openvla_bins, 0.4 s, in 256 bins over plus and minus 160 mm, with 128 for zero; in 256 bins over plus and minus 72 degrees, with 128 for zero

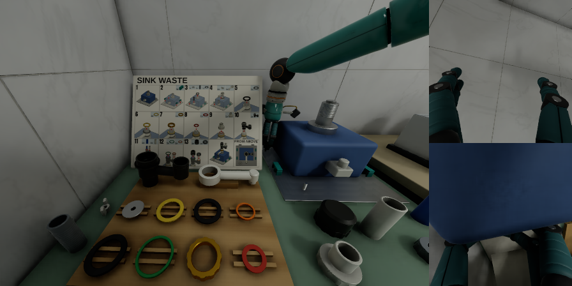R 191 -8 540, -6 88 48, -23 45 -86, 19, tips 0 -20 145, 12 29 146, -12 3 139. L -145 -601 -193, -77 -22 60, 20 81 55, 126, tips 0 75 145, 12 -74 147, -12 -74 147. Base. Head -27 29. Camera 281, 0 -88 -48

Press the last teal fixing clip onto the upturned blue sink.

128 131 130 128 128 128 7 128 128 128 128 128 128 128 128 128 128 128 128 128 128 128 255 128 128 128 128 128 128 128 128 128 128 128 128 128 128
